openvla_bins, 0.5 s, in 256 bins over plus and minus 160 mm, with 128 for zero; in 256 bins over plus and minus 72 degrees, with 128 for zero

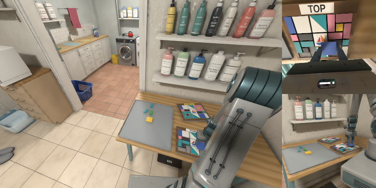R 392 330 693, 0 78 63, 97 15 -18, 49. Base. Camera 749, 0 -78 -62

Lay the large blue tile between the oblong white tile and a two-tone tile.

137 149 115 128 130 129 102 128 128 128
